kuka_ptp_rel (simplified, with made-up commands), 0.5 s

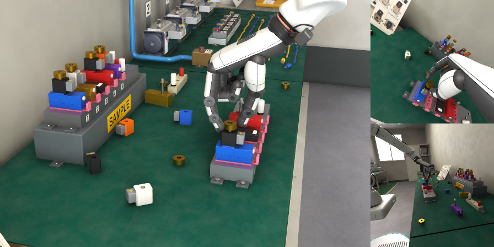R joints -39 -5 124 -50 42 55, 498 274 121, 2 1 -100, 100 2 2, 6, tips 4 48 176, 39 87 178, 9 63 98, -14 59 88, -31 58 80. Torso joints 396. Base. Camera 350 1157 517, 24 -88 -41, -96 -27 2

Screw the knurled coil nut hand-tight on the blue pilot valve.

GRIP(0.0)
SET_thumb({thumb_x 13.8, thumb_y 9.6, thumb_z -1.3})
SET_index({index_x -7.7, index_y -10.7, index_z -3.0})
